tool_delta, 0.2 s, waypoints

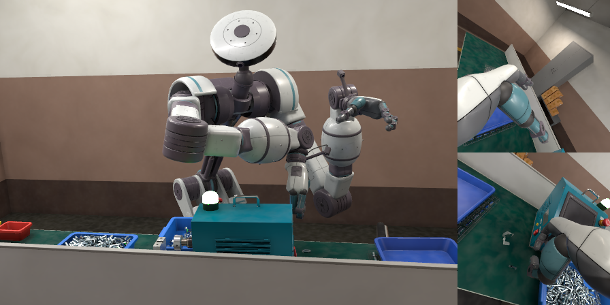R 207 600 1509, 2 100 3, -27 4 -96, 7, tips 24 39 133, 27 78 135, 8 54 93. L 399 292 1487, -42 24 -88, -91 -4 42, 119, tips 21 13 152, 30 -130 154, 6 -130 154. Camera 720, -1 25 97, 100 4 0

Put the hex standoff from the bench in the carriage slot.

R501499552496499497500t500500499i500500500m500500500 L500500500500500500500
